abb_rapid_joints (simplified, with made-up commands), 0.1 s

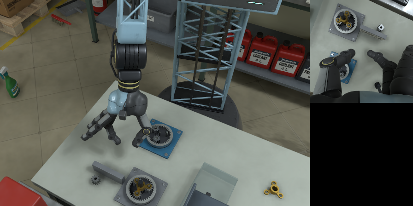R joints 29 45 12 116 -46 -2 109, 719 -185 96, 40 2 -92, 8 -100 1, 34, tips 0 -30 175, 30 123 159, 0 27 178, -30 125 157. Torso joints 696. Camera 1208 16 903, -62 -14 -77, -23 97 0
MoveAbsJ [29.5,44.6,12.5,115.5,-45.9,-1.5,109.3], v10, fine, tool0;
g_MoveTo 34.4;
Set_thumb [0.0,-30.3,175.4];
Set_index [30.3,122.9,158.7];
Set_middle [0.0,27.5,177.8];
Set_ring [-30.3,124.6,157.1];
Set_torso [695.9];

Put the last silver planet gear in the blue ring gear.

MoveAbsJ [27.9,46.2,12.6,109.7,-40.8,6.2,113.1], v300, fine, tool0;
g_MoveTo 34.6;
Set_thumb [0.0,-30.0,175.3];
Set_index [30.3,125.3,156.3];
Set_middle [0.0,28.3,178.7];
Set_ring [-30.3,125.2,157.1];
